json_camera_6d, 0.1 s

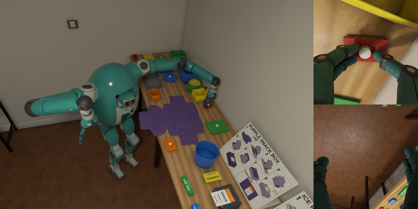R -348 162 1161, -5 72 69, 70 -47 54, 126, tips 0 -75 146, 12 74 147, -12 74 147. L 437 -7 1794, -5 72 69, 84 -34 42, 26, tips 0 22 145, 12 -19 147, -12 -23 146. Base. Camera 1241, 5 -72 -69
{"right": {"position": [-0.348, 0.162, 1.161], "rotation": [-0.713, -0.511, 0.480, 0.699, -0.468, 0.541], "gripper": 0.126, "thumb": [0.000, -0.075, 0.146], "index": [0.012, 0.074, 0.147], "middle": [-0.012, 0.074, 0.147]}, "left": {"position": [0.437, -0.007, 1.794], "rotation": [-0.532, -0.607, 0.590, 0.845, -0.337, 0.415], "gripper": 0.026, "thumb": [0.000, 0.022, 0.145], "index": [0.012, -0.019, 0.147], "middle": [-0.012, -0.023, 0.146]}, "base": [0.000, 0.000, 0.000]}

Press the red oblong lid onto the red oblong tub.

{"right": {"position": [-0.348, 0.162, 1.161], "rotation": [-0.713, -0.511, 0.480, 0.699, -0.468, 0.540], "gripper": 0.126, "thumb": [0.000, -0.075, 0.146], "index": [0.012, 0.074, 0.147], "middle": [-0.012, 0.074, 0.147]}, "left": {"position": [0.436, -0.005, 1.796], "rotation": [-0.532, -0.606, 0.592, 0.845, -0.338, 0.414], "gripper": 0.017, "thumb": [0.000, 0.017, 0.145], "index": [0.012, -0.013, 0.147], "middle": [-0.012, -0.019, 0.146]}, "base": [0.000, 0.000, 0.000]}
